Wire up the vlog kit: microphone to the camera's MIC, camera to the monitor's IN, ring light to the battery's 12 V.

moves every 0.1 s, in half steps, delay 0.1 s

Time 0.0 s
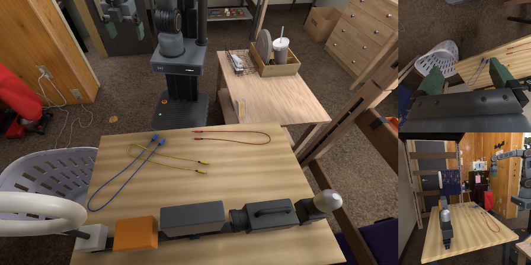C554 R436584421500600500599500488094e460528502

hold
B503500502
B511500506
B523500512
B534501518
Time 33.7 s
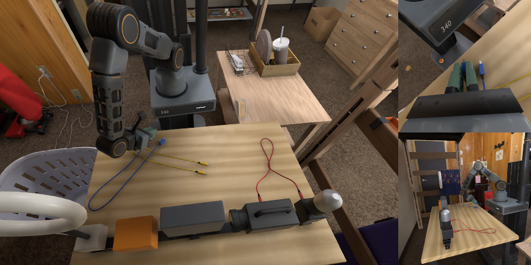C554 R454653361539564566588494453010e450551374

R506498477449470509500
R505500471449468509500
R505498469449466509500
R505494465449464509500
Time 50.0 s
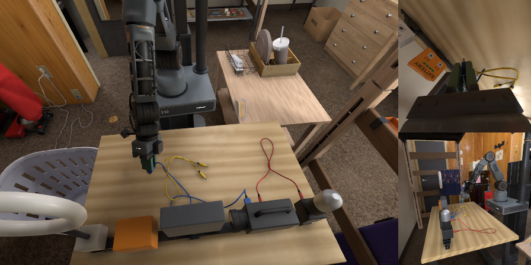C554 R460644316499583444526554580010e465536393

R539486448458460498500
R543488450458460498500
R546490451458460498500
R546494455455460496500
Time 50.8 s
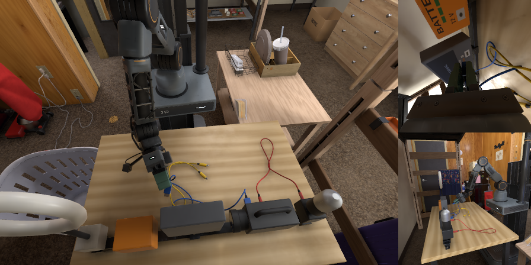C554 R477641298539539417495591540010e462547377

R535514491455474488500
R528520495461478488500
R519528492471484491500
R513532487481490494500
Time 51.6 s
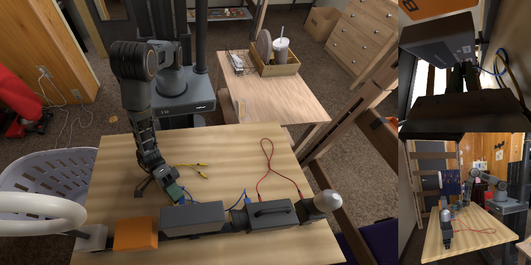C554 R487651291561500421500600499010e459572357

R499502490
hold
hold
hold
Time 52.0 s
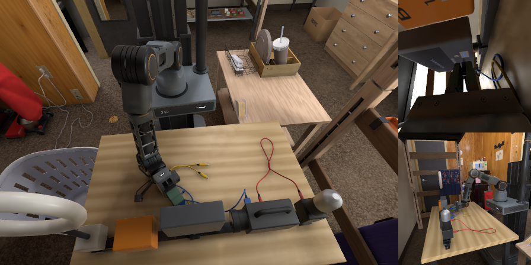C554 R487652289561500421500600500010e459572357

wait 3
R502502496
R501502492500498500500
R503504488
R501502486
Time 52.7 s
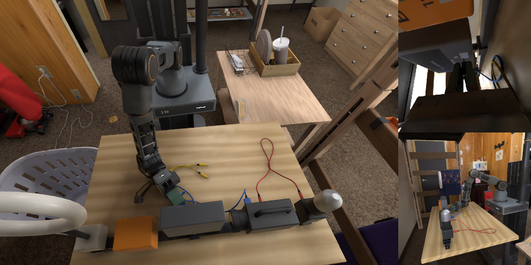C554 R487652288562500421500600500010e459573356

R503502488
R501500488
R501500490
hold
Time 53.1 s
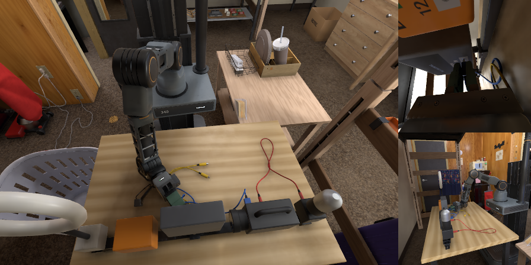C554 R487652286562500422500600500010e460574356

R501500492
hold
hold
R501500486
R502500480
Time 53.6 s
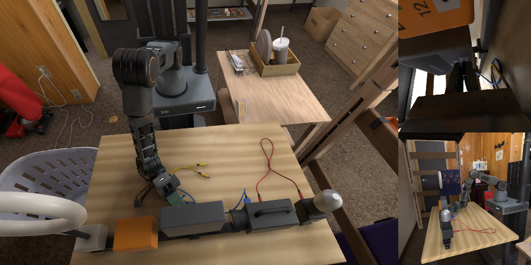C554 R487652286562500422500600500010e460574356

R504500474
R503500472
R503500472
R502500482
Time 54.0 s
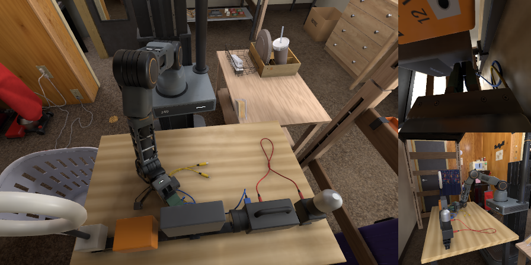C554 R487652284563500422500600500010e460575356

R501500490
R500500500
R500500502
hold
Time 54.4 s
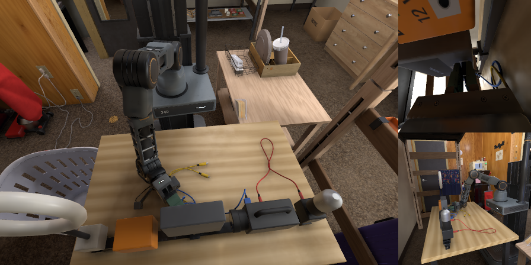C554 R488652284562500421500600500010e460575356

hold
R500500500500500500512
hold
hold
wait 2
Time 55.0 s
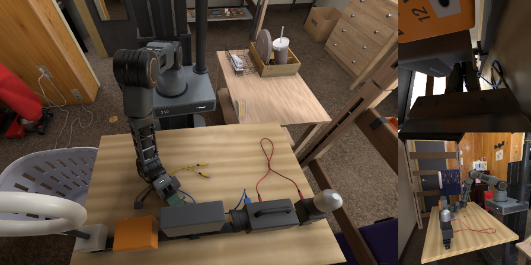C554 R488652284562500421500600500019e460574356

hold
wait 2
R494500505
R487498507
R479492512
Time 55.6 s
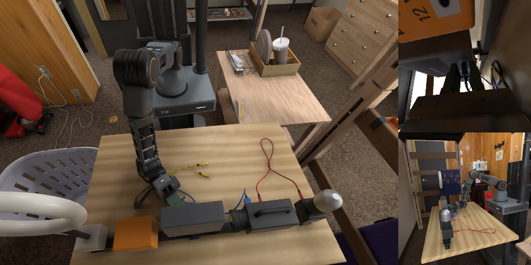C554 R487652285562500421500600500022e459574356

R473482517
R472466525498498500500
R479450528496496504514
R495444529493494513500
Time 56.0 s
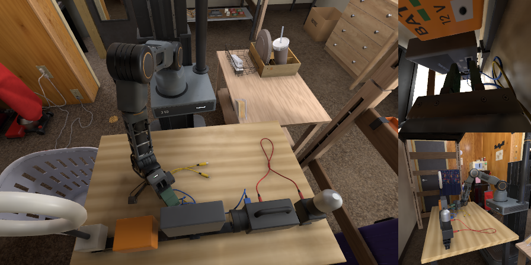C554 R481647289562500422499600499022e455568360

R513444527490492523500
R529456525485486532500
R539468526480480540500
R543480526476478544500
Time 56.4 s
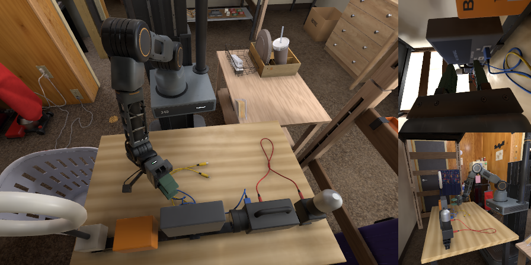C554 R485637295568505427481598490036e457557367

R543484526474478547500
R543488526472476547500
R539492528472474545500
R537498531472474545500
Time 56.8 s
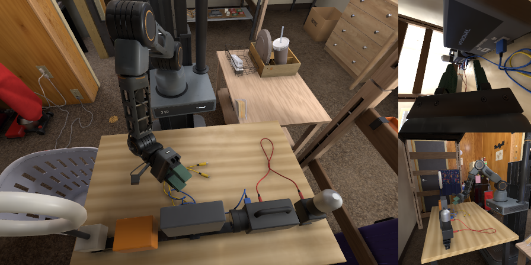C554 R494634301576516437454582466036e461551372

R533502533472474543500
R531506535472472543500
R529508533470470543500
R527512534470470541500
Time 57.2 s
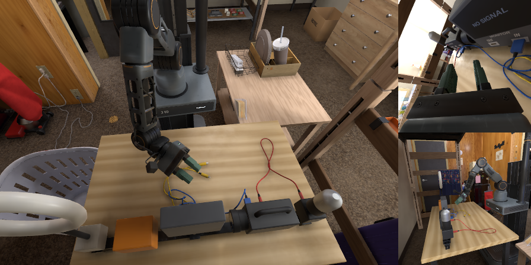C554 R500634308580529447441555441036e464546377

R525516534472468539500
R521520536472468539500
R517522535471468537500
R515528531475470532500
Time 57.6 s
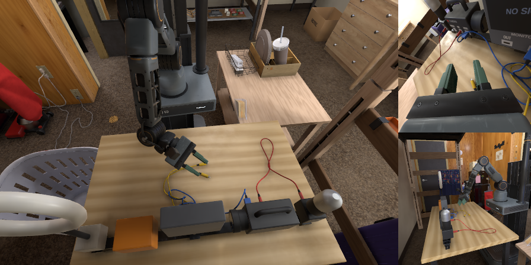C554 R505638315580543458446523419036e467544379

R512534525478474526500
R508544517486482519500
R505550512491488513500
R502550504
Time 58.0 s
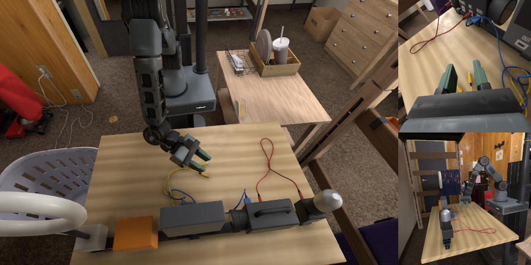C554 R508646320578551465458502409036e468547376

R500542502
R498528500
R498514500
hold
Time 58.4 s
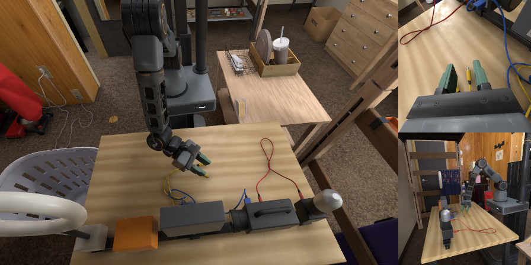C554 R508654320578552465459500409036e468551372

hold
R500500500
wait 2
R500508500498500500489
R498516500
R498526498
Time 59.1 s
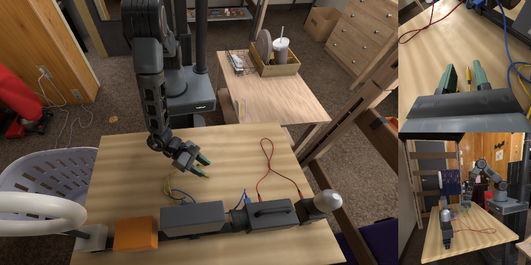C554 R508655320578552465459500409036e468552370

R498534498500502498500
R498534498
R498526500
R500514500
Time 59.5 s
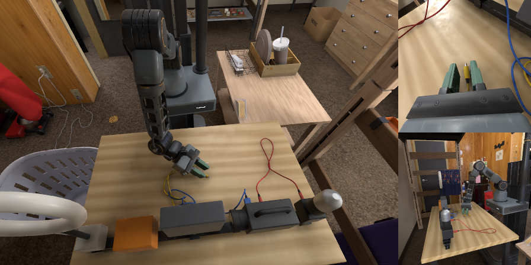C554 R507661320578551464458500409025e468556367

R500508500
hold
hold
R500500500500500500475
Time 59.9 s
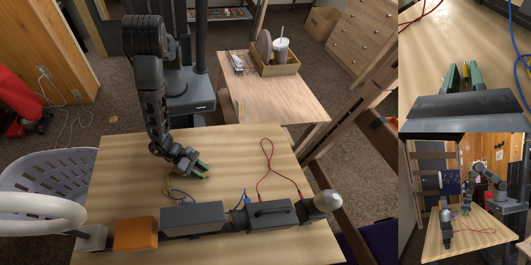C554 R507663320578551464458500409025e468558365

hold
hold
hold
hold
hold
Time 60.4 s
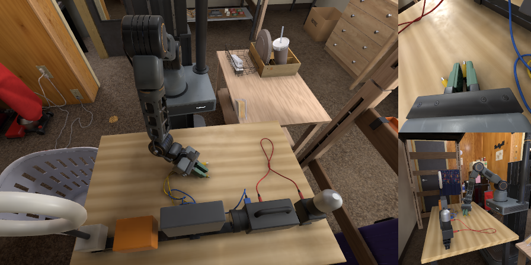C554 R507663320578551464458500409011e468558365

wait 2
R500490500
R500478500
R500460500
R500444500
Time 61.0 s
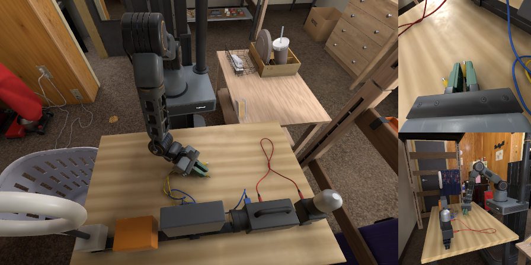C554 R507660320578551464458500409010e468555368

R500432498
R495428494500504500500
R484436481502514498500
R471450467502524498500
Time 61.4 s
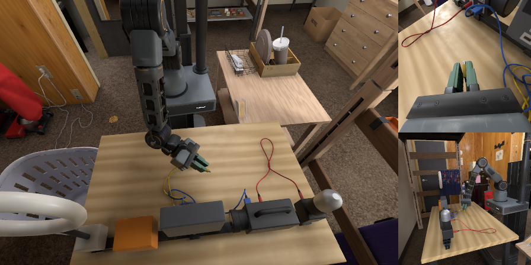C554 R507648319578551463457500410010e468547376

R451470450504536496500
R436482442505546493500
R422492437507554491500
R416494440507556489500
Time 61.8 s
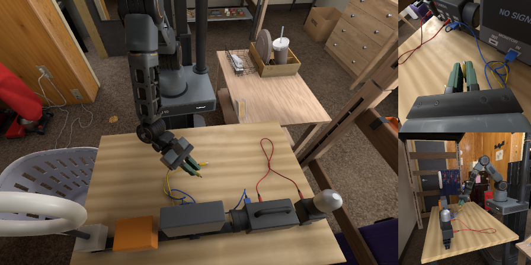C554 R495640308566550444433505426010e465543381

R411496446507556489500
R407498453507556489500
R406500461509556487500
R408502466509552485500
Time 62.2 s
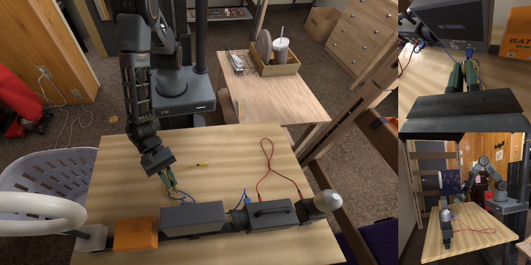C554 R477639297544549424410516458010e461544380

R421512473507544487500
R440522478503532492500
R466536479502520496500
R484544479502510498500
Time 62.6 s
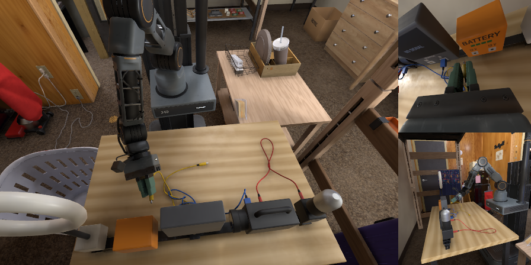C554 R462642292525549416404525486010e458547377

R498542478
R502532480
R502522482
R503512486
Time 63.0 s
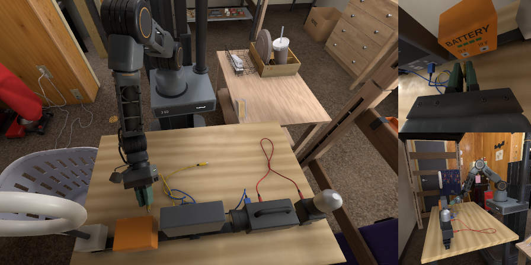C554 R461650288524550416404526488010e457553371

R501502490
R499500494
hold
hold
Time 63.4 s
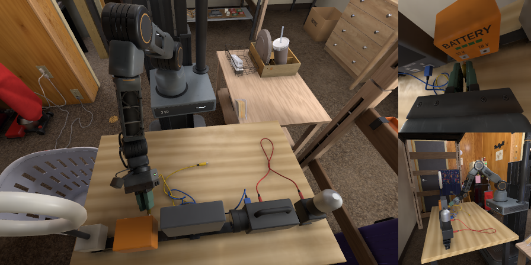C554 R461651286524549416404526488010e457554370

hold
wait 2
R502500498500502500500
R501498494500504500500
R501498490
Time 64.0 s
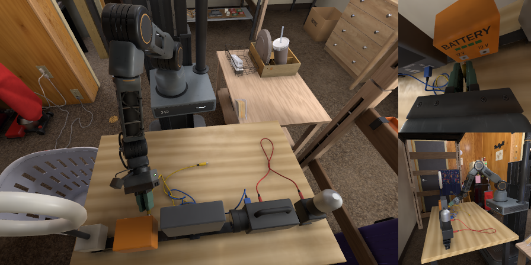C554 R461651285522549416404526490010e458554370

R501500490
R501502490
R501500490
R501498488
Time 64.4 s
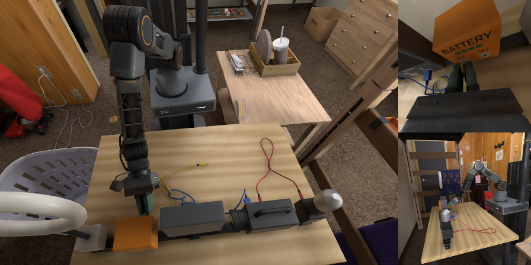C554 R461651283522550416404526490010e458555369

R501498486
R502498478
R503498472
R504498474
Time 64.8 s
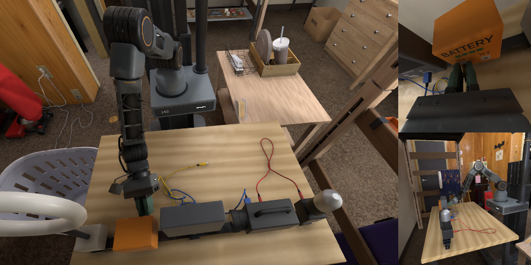C554 R462651281522551417404526490011e458556368

hold
R501498492
R500498502
R500500504
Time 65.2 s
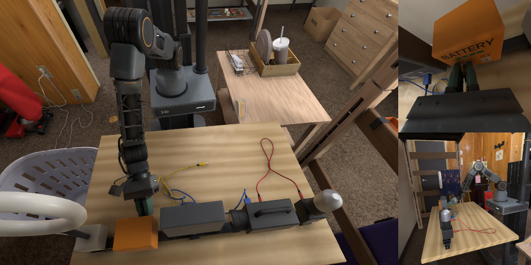C554 R462651281522550416404525490011e458555368

hold
hold
R500500502500500500512
hold
hold
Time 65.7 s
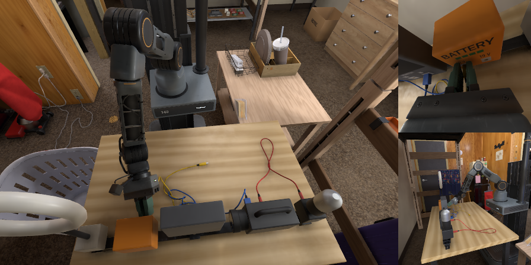C554 R462651281522549416404525490010e458555368

R500498502
hold
hold
hold
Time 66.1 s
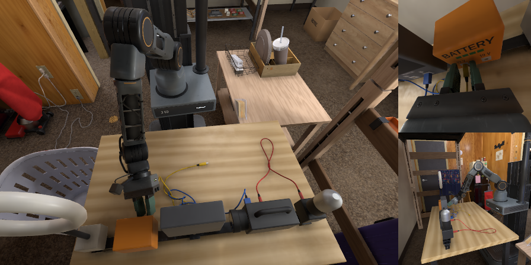C554 R462651281522549416404525490022e458555368

hold
R498496502
R495490507
R491478515
R492466523500498500500
R501456528498494500500
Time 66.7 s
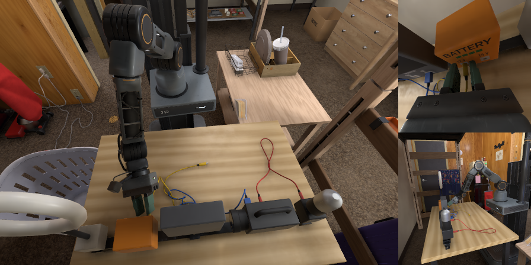C554 R461647283522549416404525490022e458551372

R511452529496488504513
R529456525493476507500
R544460520491466509500
R560470516487458511500
